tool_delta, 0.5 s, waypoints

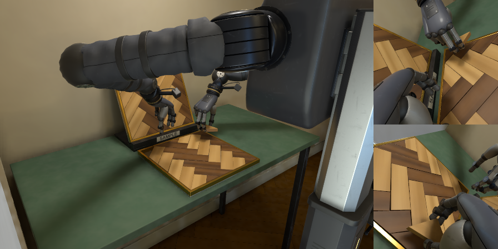R 88 464 1063, 1 100 0, -67 1 -74, 32, tips 15 24 124, 24 71 125, 6 70 125, -11 42 56, -22 42 51. L -76 420 960, 0 100 1, -39 1 -92, 58, tips 15 -10 125, 24 -83 125, 6 -84 126, -10 -41 66, -21 -39 60. Base. Camera 1339, 0 39 92, 100 -1 0

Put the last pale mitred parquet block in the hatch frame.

R436657499500500570485t501512498i499493499m500494498r500500500l500500500 L466601460500500516499t500500500i500500500m500500500r500500499l500500499 B500500500
